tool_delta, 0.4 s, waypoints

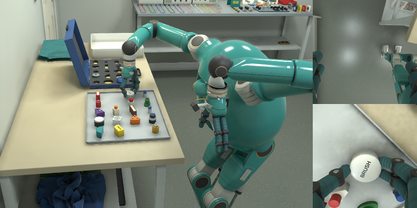R -107 792 1627, 0 100 0, 59 0 80, 43, tips 0 -30 145, 12 30 147, -12 29 147. L 199 615 968, -1 100 0, -31 0 95, 126, tips 0 75 145, 12 -74 147, -12 -74 147. Base. Camera 827, 2 46 89, 100 -4 0

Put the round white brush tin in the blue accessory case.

R516504452500500500485t500510498i500492498m500494498 L500500500 B500500500
